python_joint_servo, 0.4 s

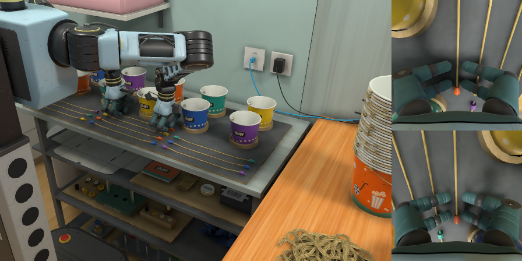R joints 87 48 -121 104 -98 54 -122, 426 -200 5, 0 9 -100, 100 -1 0, 14, tips 19 -15 109, 19 15 109, -19 16 109, -19 -16 109. L joints 87 15 -120 91 -93 54 -102, 426 17 5, 0 -9 -100, -100 -1 0, 15, tips 19 15 109, 19 -16 109, -19 -16 109, -19 16 109. Torso joints 648. Base. Camera -575 -930 707, 75 44 -50, 52 -86 1
right.servo_j([1.516, 0.843, -2.111, 1.813, -1.714, 0.942, -2.130])
right.gripper.move(0.014)
right.move_thumb(0.019, -0.015, 0.109)
right.move_index(0.019, 0.015, 0.109)
right.move_middle(-0.019, 0.016, 0.109)
right.move_ring(-0.019, -0.016, 0.109)
left.servo_j([1.511, 0.266, -2.101, 1.583, -1.627, 0.938, -1.787])
left.gripper.move(0.015)
left.move_thumb(0.019, 0.015, 0.109)
left.move_index(0.019, -0.016, 0.109)
left.move_middle(-0.019, -0.016, 0.109)
left.move_ring(-0.019, 0.016, 0.109)
torso.move(0.648)
base.move(0.000, 0.000, 0.000)

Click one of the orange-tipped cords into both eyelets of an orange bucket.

right.servo_j([1.510, 0.840, -2.112, 1.807, -1.716, 0.937, -2.126])
right.gripper.move(0.005)
right.move_thumb(0.019, -0.010, 0.109)
right.move_index(0.019, 0.010, 0.109)
right.move_middle(-0.019, 0.011, 0.109)
right.move_ring(-0.019, -0.011, 0.109)
left.servo_j([1.505, 0.264, -2.103, 1.577, -1.631, 0.934, -1.787])
left.gripper.move(0.005)
left.move_thumb(0.019, 0.010, 0.109)
left.move_index(0.019, -0.011, 0.109)
left.move_middle(-0.019, -0.011, 0.109)
left.move_ring(-0.019, 0.011, 0.109)
